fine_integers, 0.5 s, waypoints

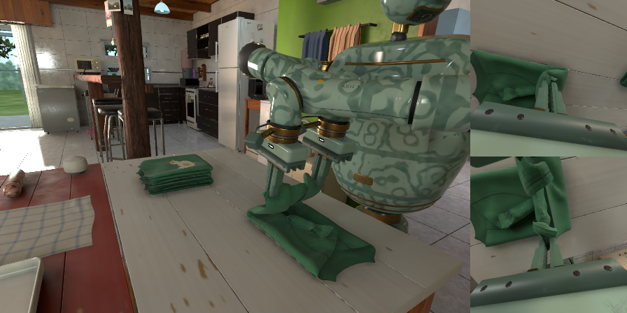R 379 6 104, -1 -17 -99, -8 -98 17, 7. L 515 -8 105, -2 -17 -99, -7 -98 17, 5. Base. Camera 885 380 338, -55 -79 -29, -82 57 2
37890,628,10436,29672,-1240,-113,730,51469,-846,10477,29672,-1095,-165,516,0,0,0

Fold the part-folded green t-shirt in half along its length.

37887,628,10448,29672,-1242,-116,591,51462,-843,10483,29662,-1097,-166,0,714,8341,-2
